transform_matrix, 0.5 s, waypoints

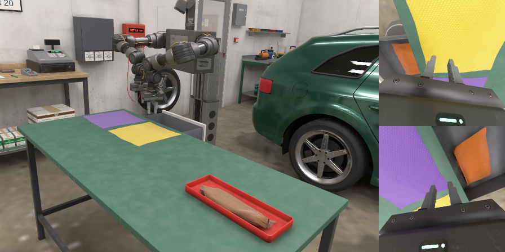R 406 -28 917, 1 5 -100, -99 15 0, 29. L 445 226 916, 0 -5 -100, 99 -15 0, 29. Base. Camera 1237 1725 1389, -55 -77 -31, -82 57 5
right matrix: -0.151 -0.988 0.005 0.406 -0.987 0.151 0.047 -0.028 -0.047 0.002 -0.999 0.917; gripper: 0.029
left matrix: 0.153 0.988 -0.005 0.445 0.987 -0.153 -0.051 0.226 -0.051 0.003 -0.999 0.916; gripper: 0.029
base: 0.000 0.000 0.000

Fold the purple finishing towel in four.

right matrix: 0.147 -0.989 -0.006 0.440 -0.987 -0.147 0.056 -0.219 -0.056 -0.002 -0.998 0.865
left matrix: -0.143 0.990 0.007 0.410 0.989 0.143 -0.047 0.048 -0.047 0.000 -0.999 0.864
